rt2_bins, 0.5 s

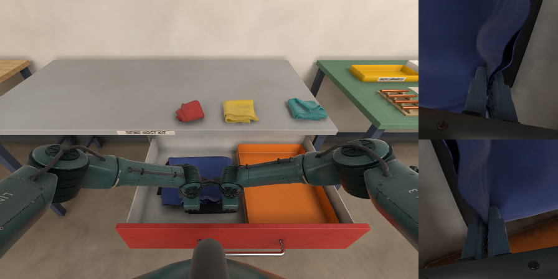R 500 -66 48, 25 0 -97, 97 0 25, 4. L 499 52 48, 24 -2 -97, -97 0 -24, 6. Base. Head 0 43. Camera 112 0 712, 73 0 -68, 0 -100 0

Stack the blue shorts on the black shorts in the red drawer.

0 123 127 130 128 129 128 143 123 128 131 128 129 128 145 128 128 128 128 128
